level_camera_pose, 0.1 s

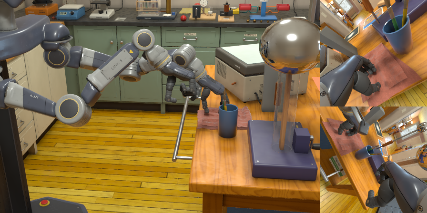R 65 524 1222, 8 94 -34, 97 0 25, 28, tips 16 17 107, 16 77 108, 6 43 74, -10 40 66, -22 39 59. L 190 651 1444, 0 100 0, -99 0 15, 34, tips 15 -23 124, 21 -71 125, 4 -71 125, -12 -72 122, -28 -74 109. Camera 1463, -1 40 92, 100 2 0
R516631555508594466597500525028t500500500i500500500m500500500r500500500l500500500 L547663611500600500401500515034t500500500i500500500m500500500r500500500l500500500

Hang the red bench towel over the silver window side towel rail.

R516631556508594466597500525029m499500500 L548663611500600500401500515034m500500501
